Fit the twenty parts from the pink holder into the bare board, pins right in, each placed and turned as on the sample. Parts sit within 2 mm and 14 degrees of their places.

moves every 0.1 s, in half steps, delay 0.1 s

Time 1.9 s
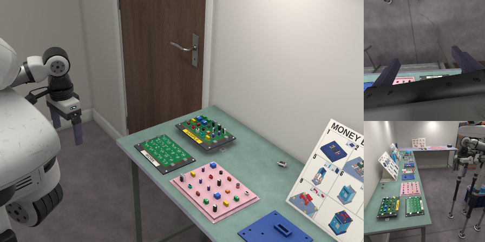C533 R419681512500600500431500572110e341647475

hold
B504503500
B515509500
B529518500
B541525500
B547530500
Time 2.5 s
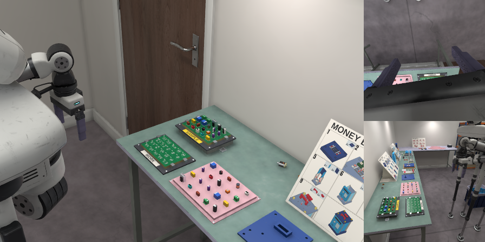C533 R422681524500600500431500572110e344647487

B547529500
B541525500
B530518500
B515509500
hold
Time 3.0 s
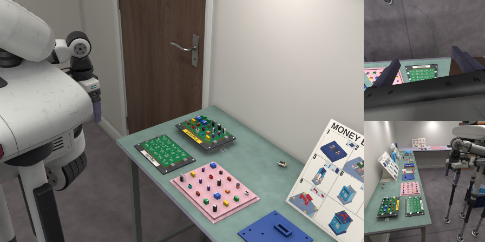C533 R427681545500600500431500572110e349647507

hold
hold
hold
hold
hold
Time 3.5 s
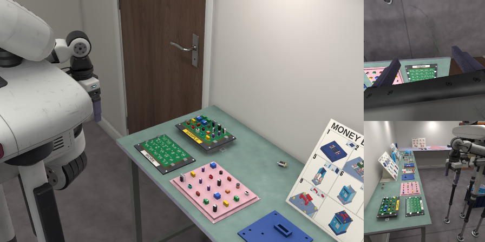C533 R427681544500600500431500572110e349647507

R508500502
R522502509
R552504522500502500500
R578510533
R600520542500504500500e572474585
R612532545e583478589
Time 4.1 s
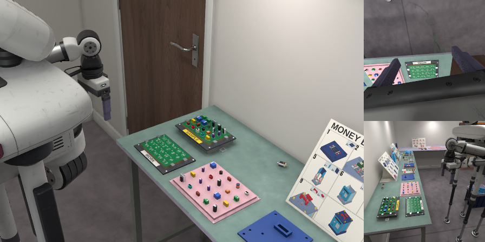C533 R439682549500600500432500573110e359643520

R617544547501504498500e591490589
R619554548501504498500
R617568547501504498500
R617578549
R611586547503504499500
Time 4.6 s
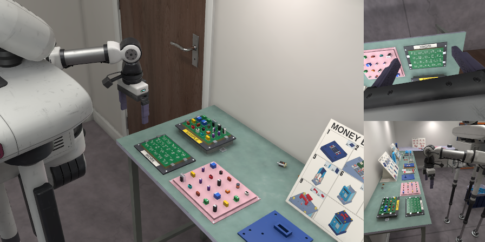C533 R469696561500600499434500575110e384644542

R604586543
R583576535501502498500
R561560525501502498500
R537540516
R518520508
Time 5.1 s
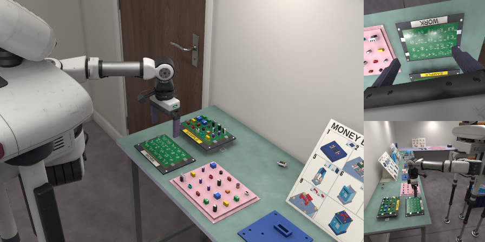C533 R490715570500600500436500577110e403653552

R507508504
hold
R500500500
hold
hold
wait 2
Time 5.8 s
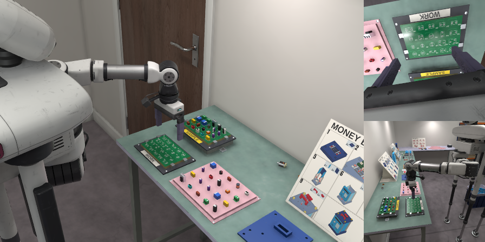C533 R491716571500600500436500577110e403653552

R506498506
R516494516
R539488537500496500500
R562482557500494500500
R580480573500494500500
R586480581500494500500
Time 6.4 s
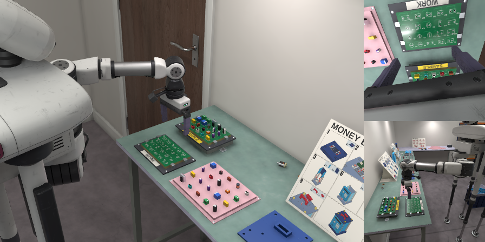C533 R501713579500600500434500575110e417654555

R586484581503494499500
R581488576503494499500
R565494560503494499500
R549498545
R529500528
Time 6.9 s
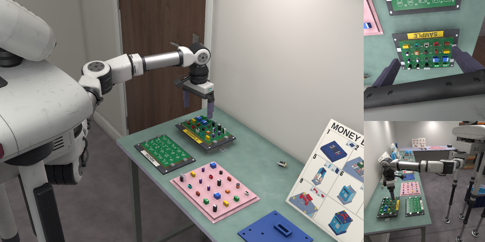C533 R519711597500600499430500572110e442656554

R514500515
R504500508
R501500503500498500500
hold
hold
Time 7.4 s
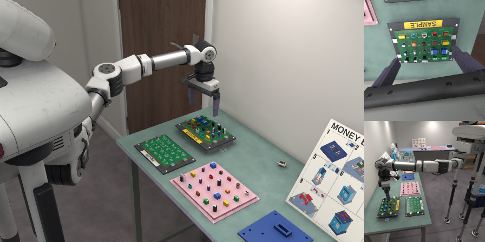C533 R522711600500600500430500571110e445656554

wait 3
R499500489
R498498472500502500500
R497496436500506500500
R498496401500508500500
R496496373500508500500
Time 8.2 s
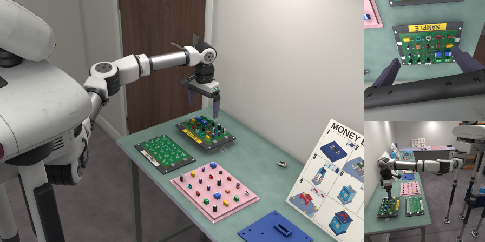C533 R522710591500600500431500573110e438654555

R494496358499508502500
R494496351497508501500
R494498351497510501500
R494498353497510501500
R494498353497508501500
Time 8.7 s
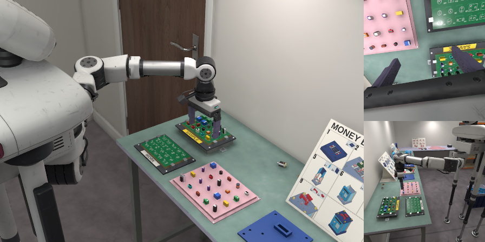C533 R521709556500600501437499578110e431650554

R494500358497508501500e513478493
R497500369500508500500
R497500394500508500500
R497500422
R498500453497502501500
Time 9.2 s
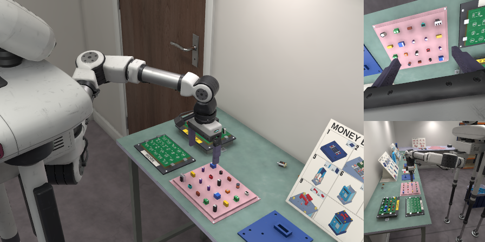C533 R520709524500600501443499582110e435645553

R499500477
R500500492
hold
hold
hold
hold
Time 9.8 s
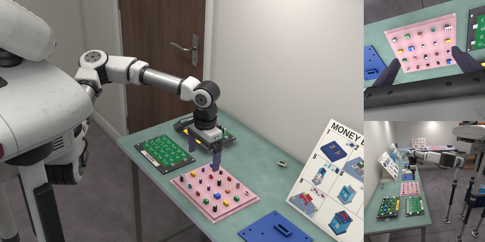C533 R520709520500600500443500582110e437645553

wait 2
R501500498500494500460
R500500494500482500460
R502504486500458500460
R503512478500432500460
R505542472500412500460
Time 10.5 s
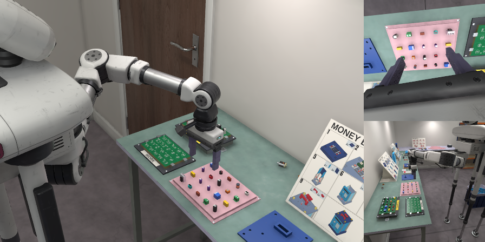C533 R521710517500600500423500563073e438643552

R506572468500404500460
R506584468500400500460
R506578468500400500460
R505564470500404500464
R505550472500410500500
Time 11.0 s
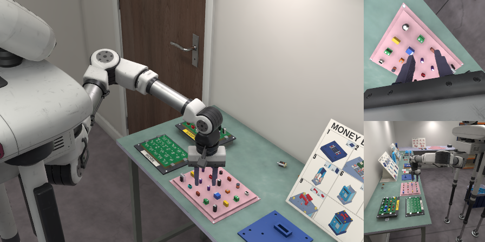C533 R522728509499600500401499483028e446644550

R505536478500428500500
R503526484500446500500
R501516490500468500500
R500508494500482500500
hold
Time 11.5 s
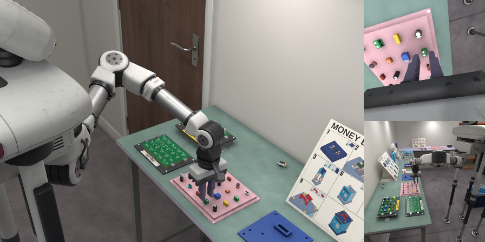C533 R523734505499600500417499444021e451644549

R500502500
hold
hold
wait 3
R501510498
R501520498
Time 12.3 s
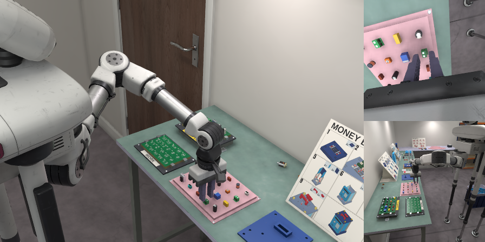C533 R523735505499600500418500443021e451645549

R503522499
R502514501
R500506500
hold
hold
R500500500501502498480
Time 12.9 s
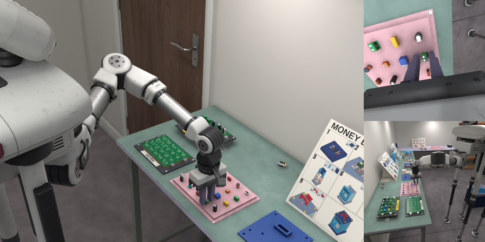C533 R523738505499600500418500443021e452647550

hold
R500500500500500500500
hold
hold
hold
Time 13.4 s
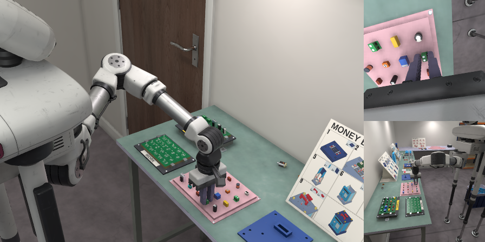C533 R523738505500600501418500443010e452647550

hold
hold
R500492500
R499480504500498500500
R493464515500486500500
R486456531500466500500e457494510
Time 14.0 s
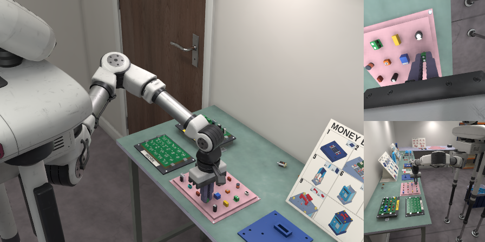C533 R522735506500600501420500441009e450644550

R475462561500436500500e431504518
R464478589500410500500e419502517
R458490608500392500500e415496511
R455496612500386500500e415512511
R454500613500384500500e420518508
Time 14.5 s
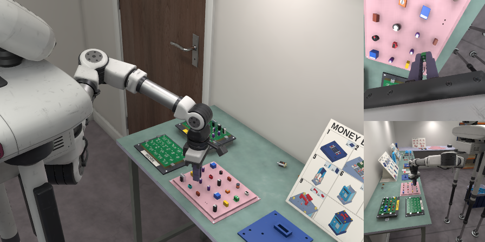C533 R513729528500600500485500401009e430645553

R454502613500384500500
R455500616501384503500
R455498616501384503500
R456500614502384501500
R454500613502384501500
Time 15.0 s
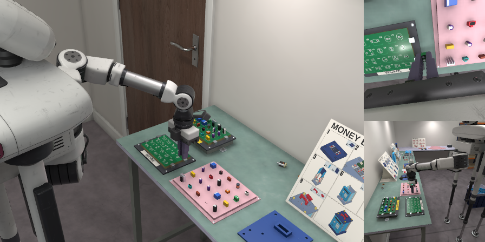C533 R502729557499600500577500436009e416644552

R454498613502384501500
R454500613500386500500
R458504608500390500500
R460508601502400501500
R469514580502418501500
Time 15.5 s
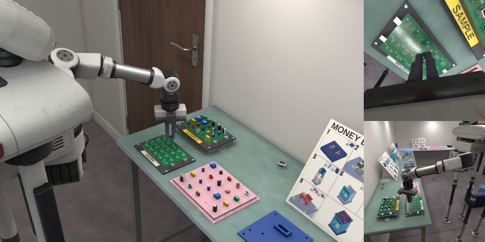C533 R490730585499600499596501528009e411644551

R477518560502438501500
R487516536502464501500
R493510517502482501500
R498504506
hold
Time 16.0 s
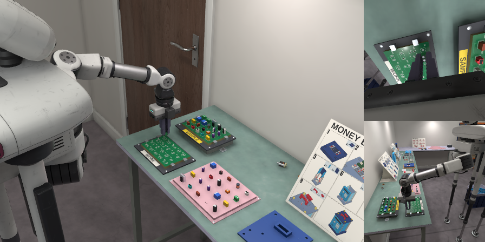C533 R486733594499600500582501557009e412645552

hold
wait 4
R498506499
R497512497
R497516497
R498514499
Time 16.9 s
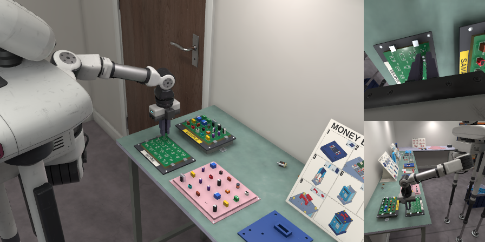C533 R486735593499600500582501557009e412646552

R500512500
R500510500
R500510500
R500510500
hold
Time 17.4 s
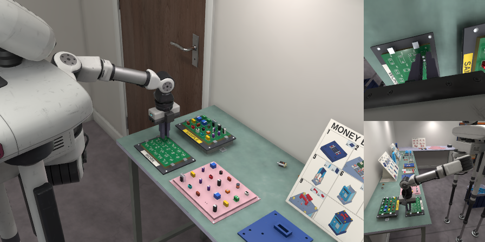C533 R486738593499600500582501557009e412647553

hold
R500502500500500500510
R500502500500500500505
hold
hold
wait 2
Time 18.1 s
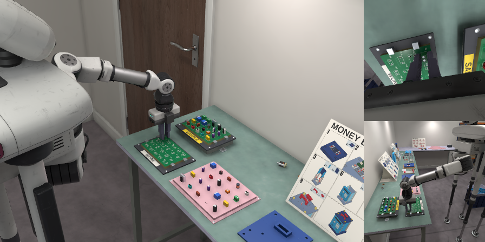C533 R486738593499600500582501557014e412647553

R500498500
R500490500
R500480500
R501470496
R508466488500500500506
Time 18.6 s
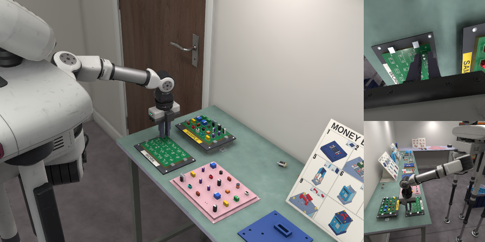C533 R486735593499600500582501557014e412646552

R526476464
R548492435e515494500
R567500408e521512507
R576502392e533512508
R583500383
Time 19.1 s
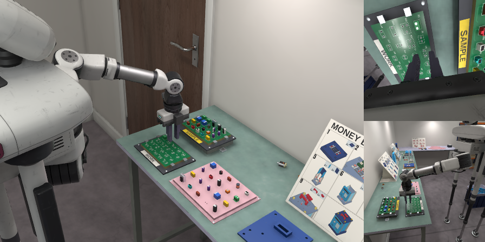C533 R499732576499600501582500557020e416645553

R585500384
R583500383498500499500
R583502383
R583500383
R583500381
